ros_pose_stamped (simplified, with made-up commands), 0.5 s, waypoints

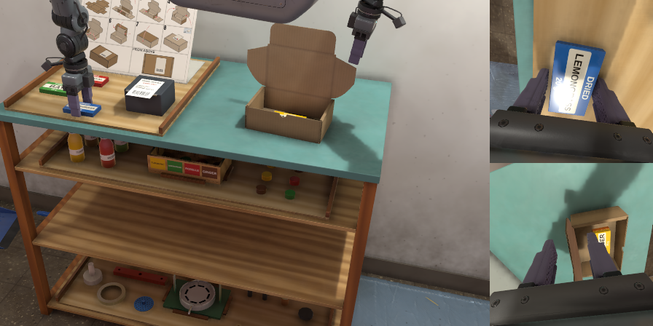R 504 -128 225, -1 14 -99, -100 -5 0, 44. L 216 623 23, 0 0 -100, 99 14 0, 62. Base. Camera -1023 -435 860, 77 32 -55, 40 -92 2
right_pose: {position: {x: 0.5044, y: -0.1276, z: 0.2246}, orientation: {x: -0.722, y: 0.689, z: 0.051, w: 0.047}}
right_gripper: {position: 0.0443}
left_pose: {position: {x: 0.2162, y: 0.6228, z: 0.0229}, orientation: {x: -0.657, y: -0.754, z: -0.001, w: 0.000}}
left_gripper: {position: 0.0620}
base: {forward: 0.0000, left: 0.0000, turn_left: 0.000}

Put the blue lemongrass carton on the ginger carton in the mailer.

right_pose: {position: {x: 0.5040, y: -0.1274, z: 0.2246}, orientation: {x: -0.722, y: 0.689, z: 0.051, w: 0.047}}
left_pose: {position: {x: 0.2169, y: 0.6229, z: 0.0227}, orientation: {x: -0.657, y: -0.754, z: -0.001, w: -0.001}}
left_gripper: {position: 0.0511}
base: {forward: 0.0005, left: 0.0000, turn_left: 0.000}
